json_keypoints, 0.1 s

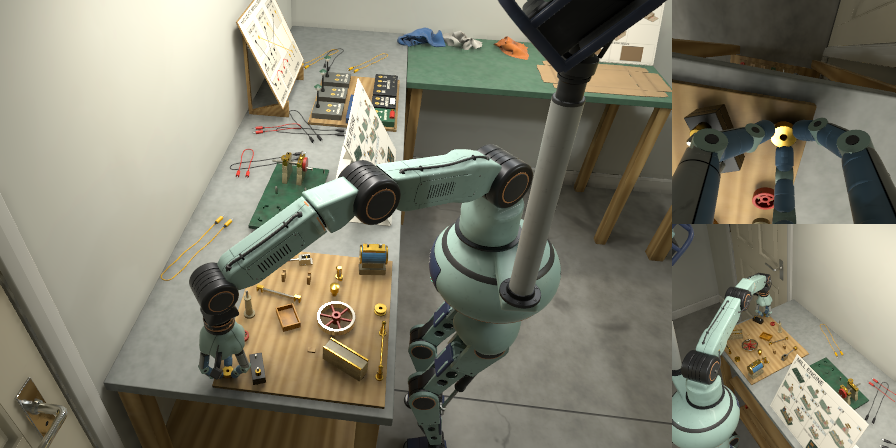R 549 427 888, 1 1 -100, 94 -34 0, 19, tips 0 -18 146, 15 9 146, -13 8 147. Base. Camera 263 1046 1853, 8 -76 -65, -99 -12 3
{"arm": {"points": [548.0, 425.4, 1007.9, 530.6, 433.0, 887.9, 567.0, 420.0, 888.0], "thumb": [0.0, -18.4, 146.1], "index": [15.4, 9.1, 146.0], "middle": [-13.3, 8.3, 146.6]}, "base": [0.0, 0.0, 0.000]}

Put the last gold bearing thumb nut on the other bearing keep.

{"arm": {"points": [548.0, 425.4, 1008.1, 537.8, 430.5, 888.1, 559.9, 422.5, 888.2], "thumb": [0.0, -13.3, 144.1], "index": [9.4, 5.1, 143.0], "middle": [-6.3, 3.3, 142.6]}, "base": [0.0, -0.1, 0.000]}
